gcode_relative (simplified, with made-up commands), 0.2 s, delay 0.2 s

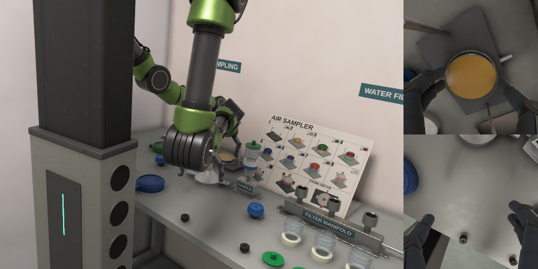R 287 -114 104, 0 0 -100, 49 -87 0, 122, tips 0 -70 145, 12 69 147, -12 69 147. L 668 -23 47, 0 0 -100, 71 -71 0, 81, tips 0 50 146, 12 -47 147, -12 -47 147. Base. Camera -649 -621 582, 83 46 -30, 51 -86 9

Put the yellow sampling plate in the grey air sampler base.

T1 G91 G1 X0.0 Y0.0 Z0.0 A0.0 B0.0 C0.0 S121.3
T2 G91 G1 X0.2 Y-0.2 Z-1.0 A0.0 B0.0 C0.0 S66.0
